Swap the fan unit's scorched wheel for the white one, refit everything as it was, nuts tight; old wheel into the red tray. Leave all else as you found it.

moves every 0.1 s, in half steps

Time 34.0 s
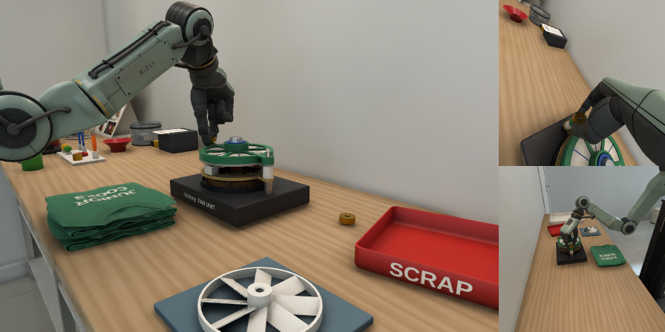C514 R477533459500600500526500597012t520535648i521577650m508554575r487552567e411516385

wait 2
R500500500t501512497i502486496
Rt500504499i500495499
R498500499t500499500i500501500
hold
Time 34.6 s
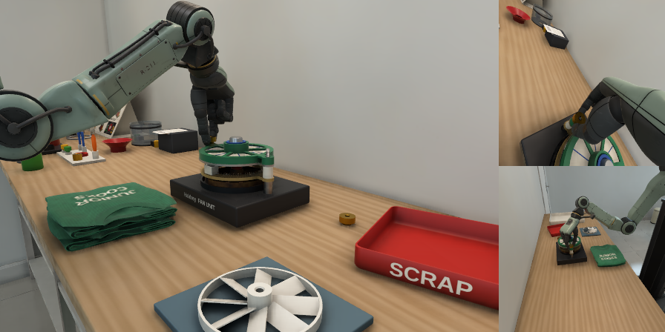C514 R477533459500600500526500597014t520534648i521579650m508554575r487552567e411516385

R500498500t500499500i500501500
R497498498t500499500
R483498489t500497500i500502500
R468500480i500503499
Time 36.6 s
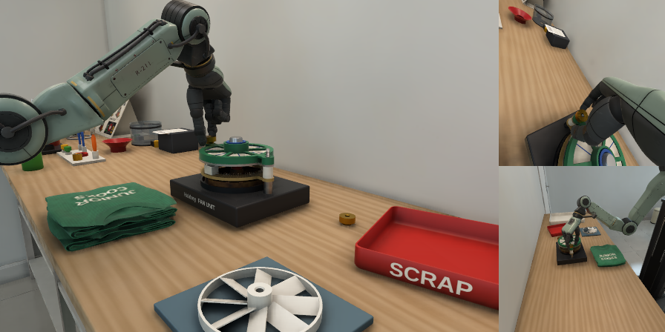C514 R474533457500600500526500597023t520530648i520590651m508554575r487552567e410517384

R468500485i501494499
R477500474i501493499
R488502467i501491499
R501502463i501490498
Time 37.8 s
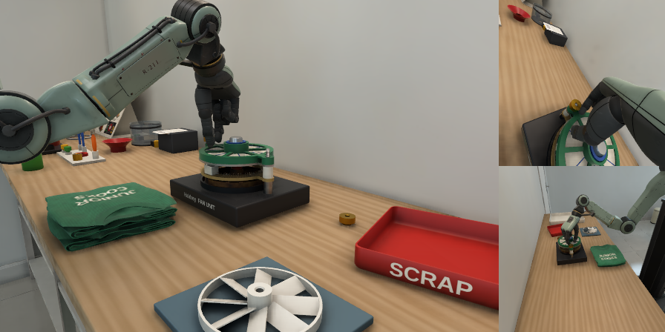C514 R481533452500600500526500597017t520530648i520580650m508554575r487552567e413517382

R482500532i500507501
R469500526
R460500512
R460500499i501497500
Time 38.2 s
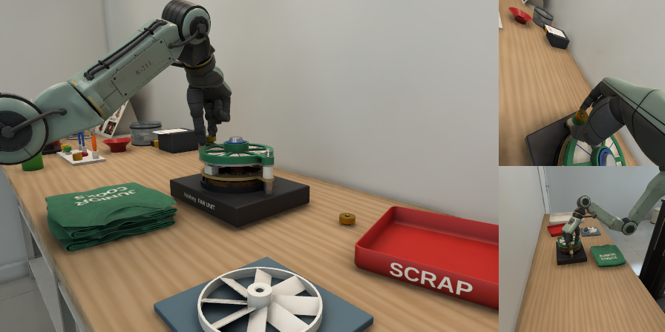C514 R474533457500600500526500597022t520530648i520589651m508554575r487552567e410517384

R467500484i501495500
R477500474i501493499
R489500469i501492499
R502500466i500491499
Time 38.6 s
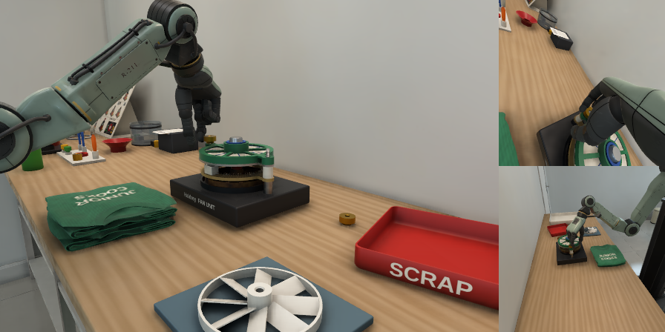C514 R470533452500600501525499597020t520530648i522584650m508554575r487552567e406520381

R516500467i500493499
R529500472i499495499
R537500486i499499499
R536502500i499501500
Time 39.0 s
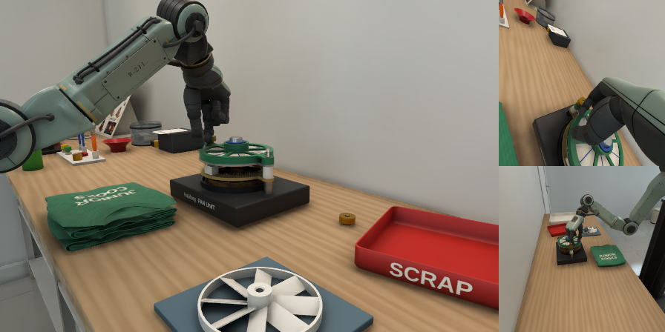C514 R476533447500600501525499597016t520530648i521577649m508554575r487552567e409519379

R530502514i499503500
R521498525i499505501
R509498530i499506501
R497500536i499507502
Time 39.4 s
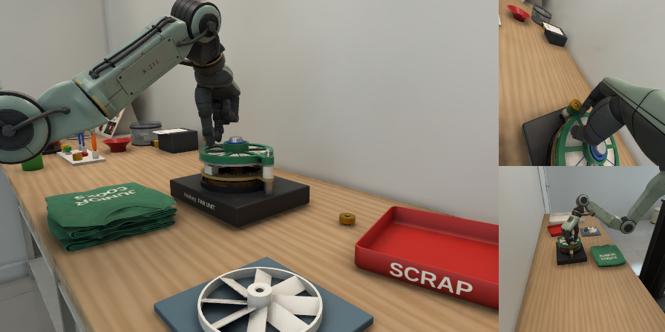C514 R481533452500600500526500597017t520530648i520579649m508554575r487552567e413517382

R485502544i499507501
R477500545i500505501
R483498528
R494498508i500499500m500499505r500498504
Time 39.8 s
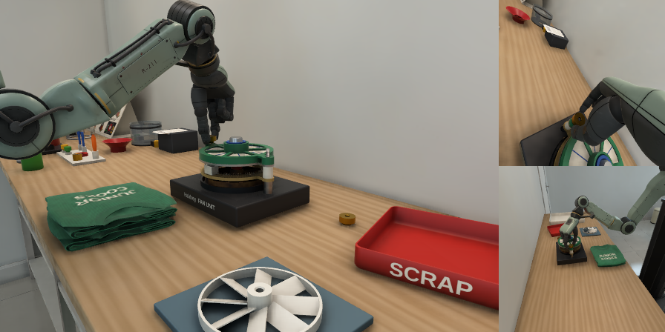C514 R477533459500600500526500597020t520530648i520586651m508554575r487552568e412516386

Rt500499500m500498509r500497508
Rm500499510r500497508
R496500499t499499500m500500504r500499506
R479500488m500500503r500499504
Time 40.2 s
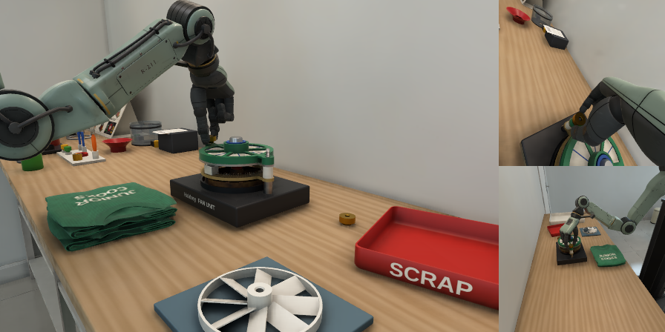C514 R476533459500600500526500597020t520530648i520584650m508552585r487549577e412516386

R466500476m500500503r500500503
R466500468m500499504
R476500469i500495499m500500503r500500501
R493502464i500491498
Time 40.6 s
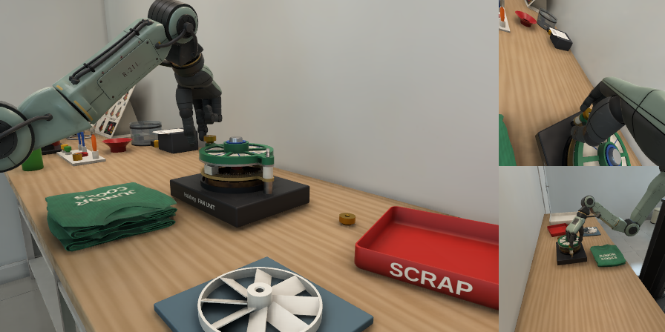C514 R470533453500600501525499597022t519529648i520588651m508552589r487549579e406520381

R510502462i500491498
R526500467i500493499
R537500479
R541502494
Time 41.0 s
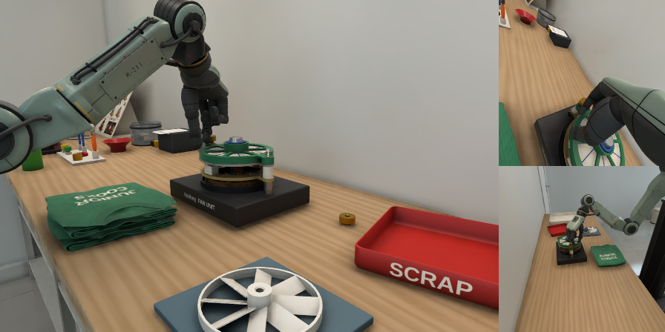C514 R475533447500600501525499597017t519529648i521578649m508552589r487548579e408520379

R537500509i499502500
R527498521i499504501
R514500531i499505501
R500500536i498506501
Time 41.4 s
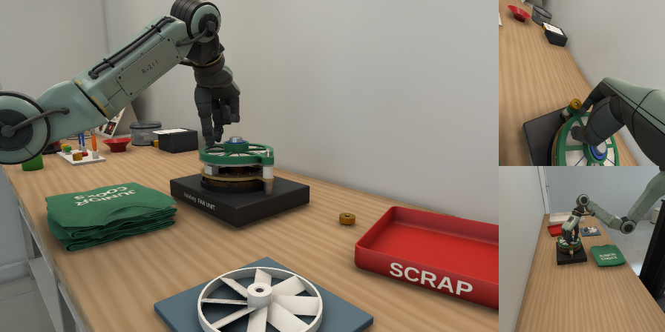C514 R481533452500600500526500597017t519529648i520579649m508552589r487548579e413517382

R486502534i498506501
R471500528i499505501
R458500515i499501500
R457500499
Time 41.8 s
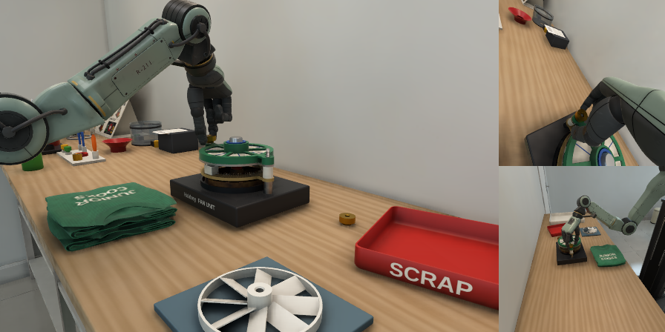C514 R475533456500600500526500597023t519529648i519590651m508552589r487548579e410517384

R464500484i500495499
R477500471i501492499
R489502463i501490499
R507502462i501488498
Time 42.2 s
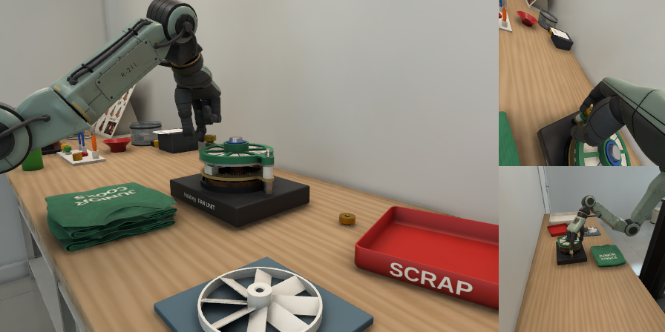C514 R470533451500600501525499597021t519529648i521586651m508552589r487548579e406520381

R523500465i500491498
R538500474i499495499
R542500492
R533500510i499503501
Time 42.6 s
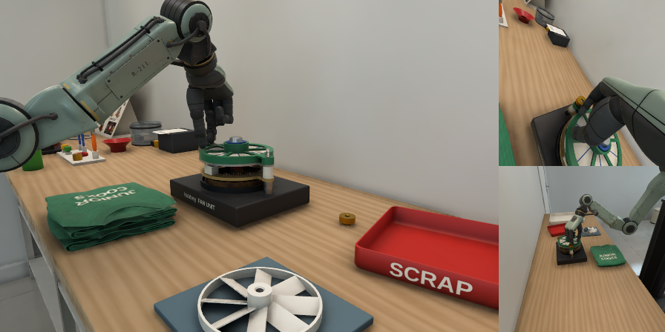C514 R478533447500600501526500597017t519529648i521578649m508552589r487548579e410519380

R524500521i499505501
R512500530
R501500537i499508501
R486500534i499508501
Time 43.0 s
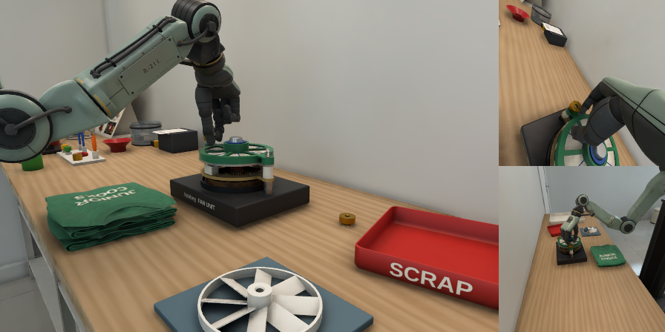C514 R480533453500600500526500597019t519529648i520583650m508552589r487548579e413516383

R469500529i499506501
R458500515
R457500499i500498500
R466500481i500495499
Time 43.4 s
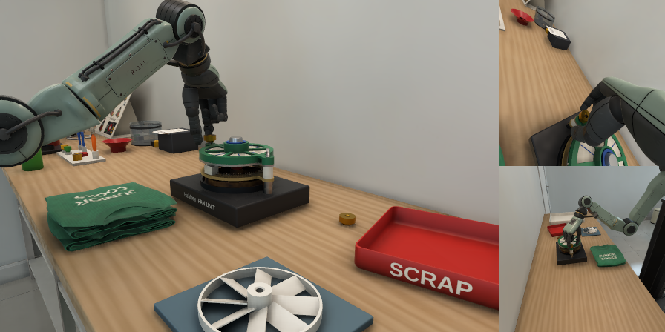C514 R472532456500600500526500597023t519529648i519591651m508552589r487548579e409518383

R477500471i501493499
R492500465i501490499
R507500462i501489499
R524500466i500492499
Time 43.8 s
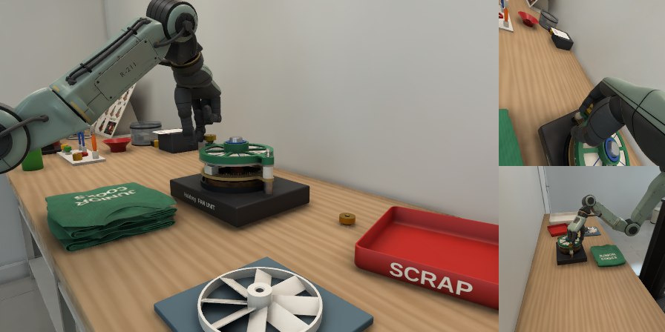C514 R471532449500600501525499597019t519529648i521582650m508552589r487548579e406520380

R538500474i498494498
R540500491i498499499
R535502507i499502500
R525500523i499504501
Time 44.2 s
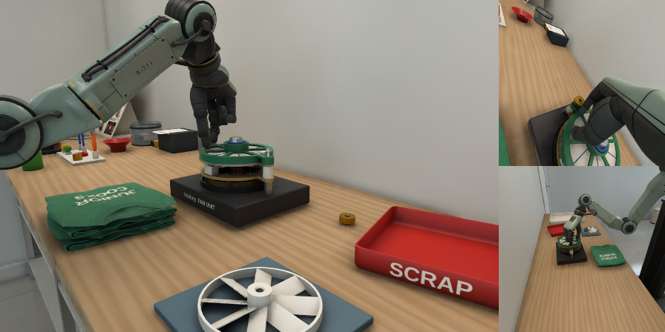C514 R479533448499600500526500597017t519529648i521578649m508552589r487548579e411518380

R514498531i499506501
R498498534i499507501
R486500534i499507501
R469502529i499505501
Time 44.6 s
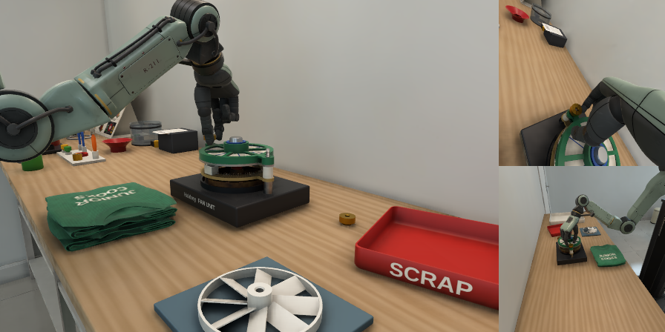C514 R479532455500600500526500597021t519529648i519587650m508552589r487548579e413516384

R458500518
R457500499
R465500483i500495500
R478500470i500493499
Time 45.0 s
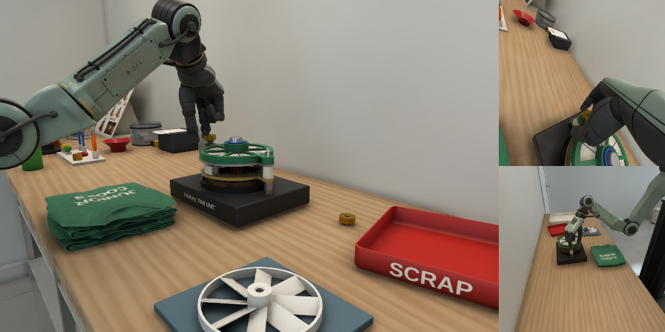C514 R471532455500600501525499597023t519529648i519591651m508552589r487548579e407519383

R491500463i501491499
R507500462i501490499
R524500466i500491499
R540500475
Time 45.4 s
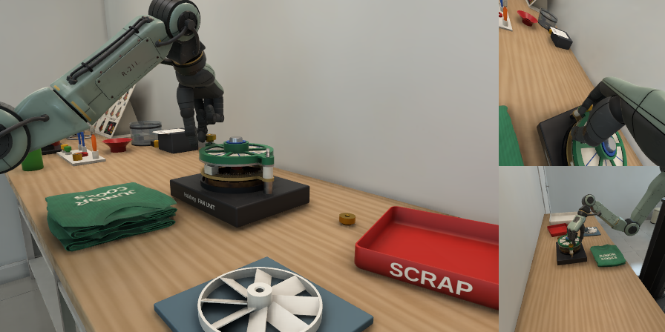C514 R473532448500600501525499597017t519529648i521578650m508552589r487548579e407520379

R543502491
R534502509i499502500
R524498521i499504500
R512498530i499505500
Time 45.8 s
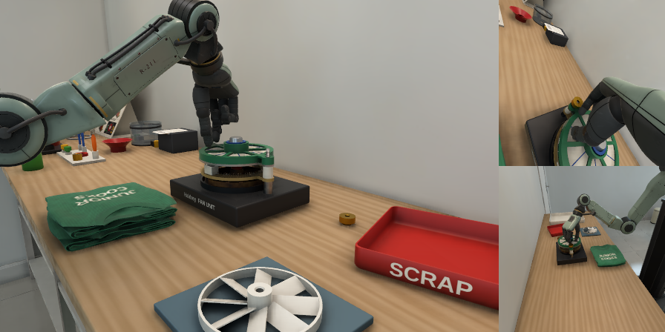C514 R480532450500600500526500597016t519529648i521577649m508552589r487548579e412517381

R501500537i498507501
R487500546i498507501
R477500548i499504500
R482498529
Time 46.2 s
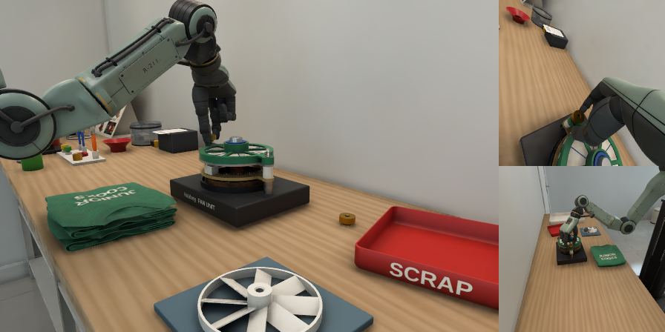C514 R477532459500600500526500597020t519529648i520585650m508552589r487548579e412516386

Ri500499500
Ri500498500
hold
R497500500
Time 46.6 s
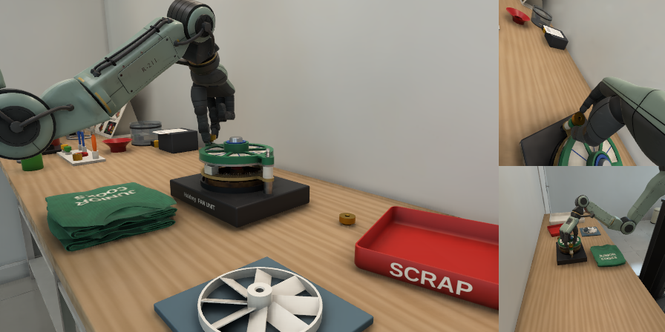C514 R477532459500600500526500597020t519529648i520584650m508552589r487548579e412516386

R480502490
R465502477
R467502471
R477500471
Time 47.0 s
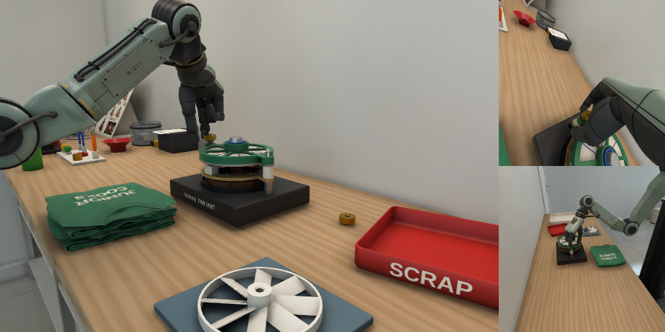C514 R471532455500600501525499597021t519529648i520587650m508552589r487548579e408519383

R492502468i500495499
R506502467i500496500
R520500468
R529500477
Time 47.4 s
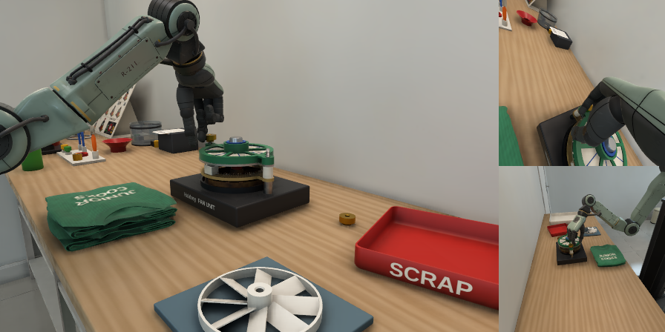C514 R472532448500600501525499597018t519529648i521579650m508552589r487548579e406520379

R534500489
R536502500i498504500
R533502513
R524500524i499505500
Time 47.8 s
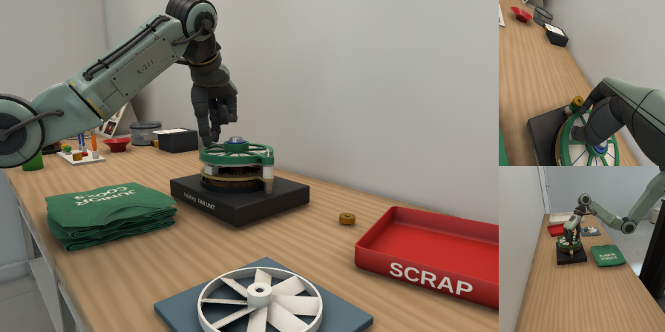C514 R480532449500600501526500597018t519529648i520580650m508552589r487548579e411518381

R508500532i498505501
R496500535i499504500
R484500530i499502500
R473500522
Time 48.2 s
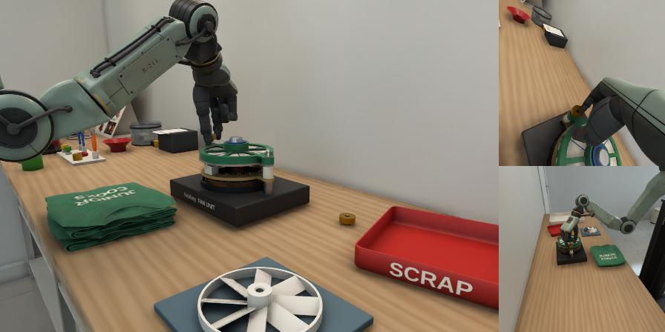C514 R478532456500600500526500597022t519529648i519588650m508552589r487548579e413516384

R467500510i500497500
R463500499i500495500
R468500485i500494500
R477500474i500492499
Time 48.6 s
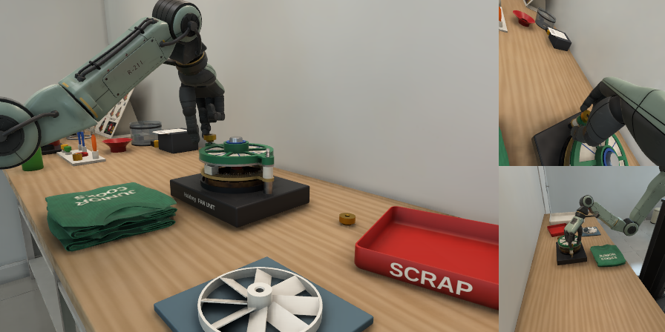C514 R471532455500600501525499597022t519529648i519588651m508552589r487548579e408519383

R489502466i500491499
R506500464i500493499
R519502466
R527502475
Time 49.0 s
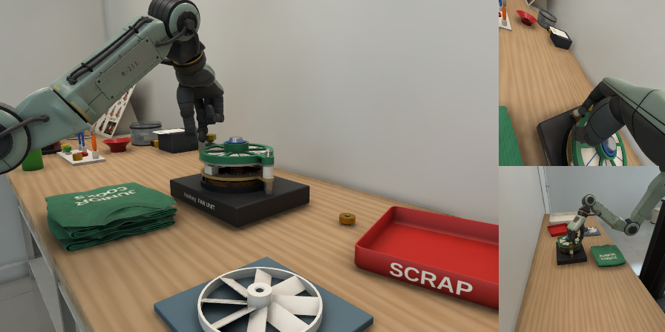C514 R473532448500600501525499597017t519529648i520578650m508552589r487548579e407520379

R533500488i499502500
R534500502i499503500
R530500514i499504500
R523500523i499505500
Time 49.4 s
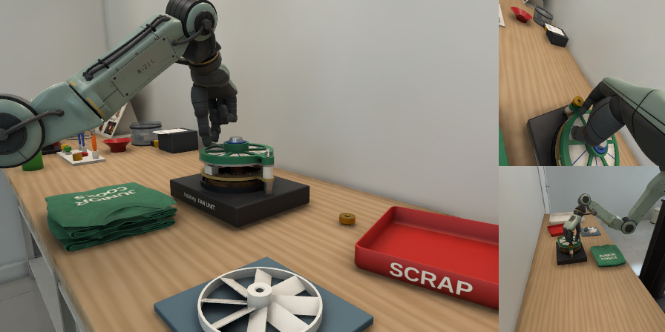C514 R480532449500600500526500597018t519529648i520580649m508552589r487548579e412518381

R509500530i499505500
R497500536
R485500542i499503500
R479498542i499500500
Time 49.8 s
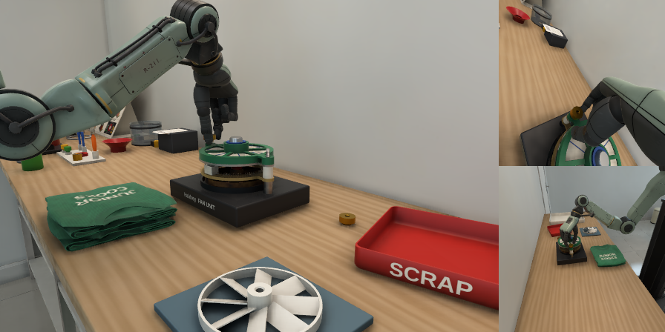C514 R478532457500600500526500597020t519529648i520585650m508552589r487548579e413516385

R486498524
R497498508i500498500
hold
R500500500
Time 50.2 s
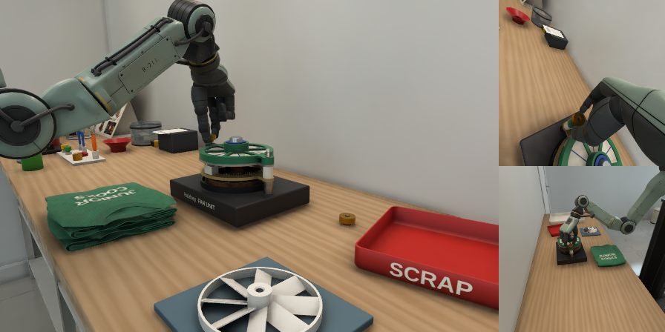C514 R478532459500600500526500597020t519529648i520584650m508552589r487548579e412516386

Rt500501500
Rt500504500i500497500
hold
Rt500503500i500496500
